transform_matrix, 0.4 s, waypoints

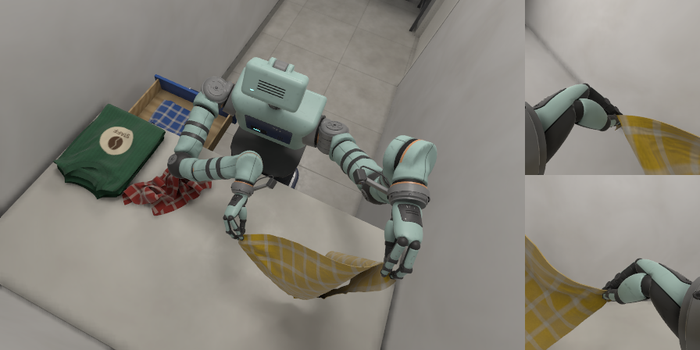R 589 80 1107, 62 52 -59, 79 -46 42, 0, tips 12 36 105, 18 40 105, 3 40 106. L 625 349 1427, 74 13 -66, -65 -10 -75, 0, tips 11 -36 104, 18 -39 104, 3 -38 105. Base. Camera 787 141 1898, -45 -9 -89, -38 92 10
right matrix: 0.052 0.786 0.617 0.589 0.718 -0.458 0.523 0.080 0.694 0.416 -0.588 1.107; gripper: 0.000; thumb: 0.012 0.036 0.105; index: 0.018 0.040 0.105; middle: 0.003 0.040 0.106
left matrix: 0.162 -0.652 0.741 0.625 -0.987 -0.102 0.125 0.349 -0.006 -0.751 -0.660 1.427; gripper: 0.000; thumb: 0.011 -0.036 0.104; index: 0.018 -0.039 0.104; middle: 0.003 -0.038 0.105
base: 0.000 0.000 0.000

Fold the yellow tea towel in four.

right matrix: 0.033 0.756 0.654 0.593 0.871 -0.342 0.352 0.013 0.490 0.558 -0.670 1.139; thumb: 0.019 0.073 0.080; index: 0.014 0.014 0.088; middle: 0.005 0.026 0.097
left matrix: 0.092 -0.680 0.727 0.622 -0.996 -0.059 0.071 0.366 -0.006 -0.730 -0.683 1.358; thumb: 0.019 -0.071 0.081; index: 0.014 -0.015 0.089; middle: 0.005 -0.025 0.097
